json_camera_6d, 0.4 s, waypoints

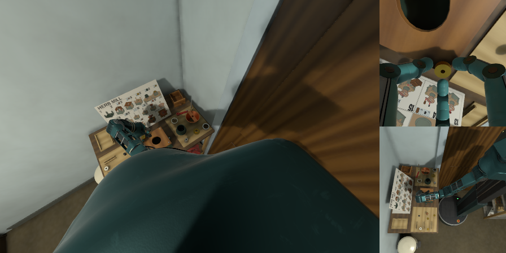R -314 69 851, -2 44 90, -83 50 -26, 33, tips 0 -25 152, 22 13 152, -22 12 152. Base. Camera 1702, 0 -45 -89
{"arm": {"position": [-0.314, 0.069, 0.851], "rotation": [0.561, 0.748, -0.355, -0.828, 0.499, -0.257], "gripper": 0.033, "thumb": [0.000, -0.025, 0.152], "index": [0.022, 0.013, 0.152], "middle": [-0.022, 0.012, 0.152]}, "base": [0.000, 0.000, 0.000]}

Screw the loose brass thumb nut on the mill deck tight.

{"arm": {"position": [-0.313, 0.070, 0.850], "rotation": [0.998, 0.060, -0.007, -0.057, 0.899, -0.434], "gripper": 0.034, "thumb": [0.000, -0.025, 0.152], "index": [0.021, 0.013, 0.152], "middle": [-0.021, 0.012, 0.152]}, "base": [0.000, 0.000, -0.001]}
